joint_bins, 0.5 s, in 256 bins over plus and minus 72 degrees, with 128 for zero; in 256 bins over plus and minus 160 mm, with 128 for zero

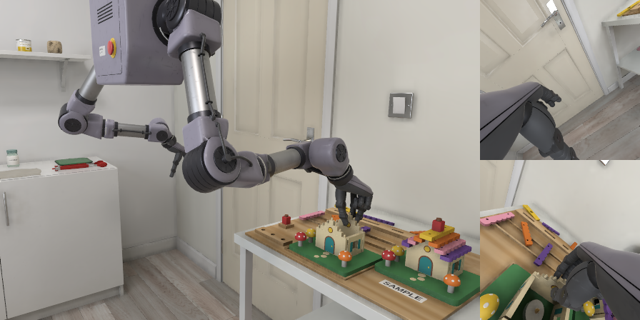R joints -15 26 110 17 -56 11, 417 -393 897, 2 -3 -100, 100 -1 2, 15, tips 14 32 124, 22 61 125, 5 61 125, -12 42 57, -28 40 52. L joints -32 33 119 15 -48 21, 329 387 892, 0 1 -100, -100 0 0, 96, tips 15 12 123, 26 -105 124, 5 -106 125, -16 -106 122, -40 -102 103. Torso joints 575. Base. Camera -385 -980 1237, 58 79 -18, 81 -59 1

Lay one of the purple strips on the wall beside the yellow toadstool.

128 129 131 128 126 130 80 128 126 128 128 131 128 128 131 128 128 128 132 128 127 131 128 128 128 128 128 128 255 128 128 128 128 128 128 128 128 128 128 128 128 128 128 128 128 128 128 128
